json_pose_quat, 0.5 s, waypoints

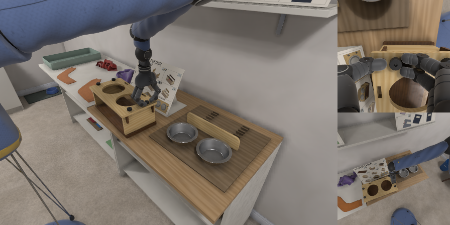R 710 -195 156, 0 0 -100, -95 31 0, 26, tips 0 -25 159, 15 24 160, -15 23 160. Base. Camera 55 -794 685, 68 48 -56, 57 -82 0
{"arm": {"position": [0.710, -0.195, 0.156], "rotation": [0.000, -0.586, 0.810, -0.003], "gripper": 0.026, "thumb": [0.000, -0.025, 0.159], "index": [0.015, 0.024, 0.160], "middle": [-0.015, 0.023, 0.160]}, "base": [0.000, 0.000, 0.000]}

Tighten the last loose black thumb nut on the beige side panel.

{"arm": {"position": [0.709, -0.192, 0.155], "rotation": [0.000, -0.901, 0.433, -0.005], "thumb": [0.000, -0.024, 0.159], "index": [0.015, 0.023, 0.160], "middle": [-0.015, 0.024, 0.160]}}
